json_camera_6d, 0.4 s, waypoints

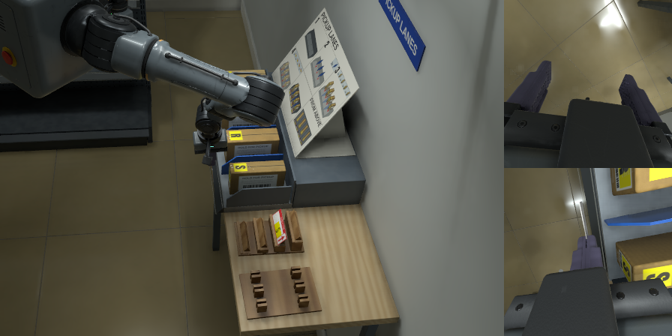R -123 -24 1835, -3 54 84, 99 -10 10, 0. L -463 -458 2165, -7 70 71, 78 48 -40, 94. Base. Camera 1397, 7 -70 -71
{"right": {"position": [-0.123, -0.024, 1.835], "rotation": [-0.134, -0.838, 0.528, 0.990, -0.097, 0.098], "gripper": 0.000}, "left": {"position": [-0.463, -0.458, 2.165], "rotation": [0.623, -0.525, 0.580, 0.780, 0.480, -0.402], "gripper": 0.094}, "base": [0.000, 0.000, 0.000]}

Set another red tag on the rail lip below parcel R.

{"right": {"position": [-0.128, -0.060, 1.901], "rotation": [-0.173, -0.832, 0.526, 0.973, -0.228, -0.041], "gripper": 0.000}, "left": {"position": [-0.464, -0.458, 2.165], "rotation": [0.623, -0.525, 0.580, 0.780, 0.480, -0.402], "gripper": 0.094}, "base": [0.000, 0.000, 0.000]}
